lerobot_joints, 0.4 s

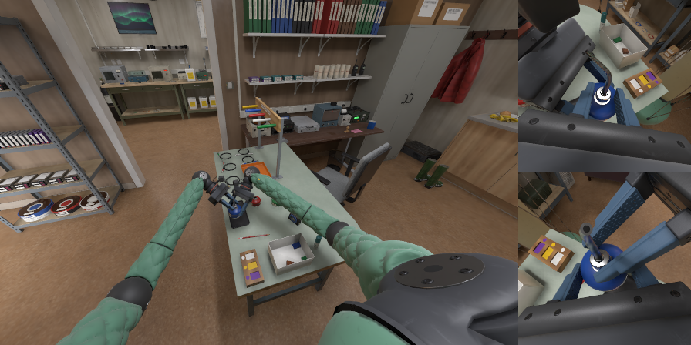R joints 31 31 -31 85 -90 100 -87, 744 -200 151, -37 65 -67, 87 49 0, 69. L joints 43 0 -42 67 84 -103 -87, 745 -197 190, -60 -55 -57, -67 74 0, 33. Torso joints 885. Camera 146 -43 858, 72 -35 -60, -44 -90 0
{"right_j1.pos": 31.4, "right_j2.pos": 31.4, "right_j3.pos": -30.8, "right_j4.pos": 85.3, "right_j5.pos": -90.5, "right_j6.pos": 100.2, "right_j7.pos": -87.5, "right_grip.pos": 63, "left_j1.pos": 43.4, "left_j2.pos": 0.3, "left_j3.pos": -42.3, "left_j4.pos": 67.0, "left_j5.pos": 84.1, "left_j6.pos": -102.7, "left_j7.pos": -86.9, "left_grip.pos": 30, "t1.pos": 884.6}

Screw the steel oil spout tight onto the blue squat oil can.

{"right_j1.pos": 26.5, "right_j2.pos": 32.4, "right_j3.pos": -26.6, "right_j4.pos": 90.7, "right_j5.pos": -92.9, "right_j6.pos": 91.3, "right_j7.pos": -76.5, "right_grip.pos": 54, "left_j1.pos": 38.5, "left_j2.pos": 2.5, "left_j3.pos": -39.2, "left_j4.pos": 75.6, "left_j5.pos": 80.5, "left_j6.pos": -93.4, "left_j7.pos": -75.6, "left_grip.pos": 30, "t1.pos": 882.8}
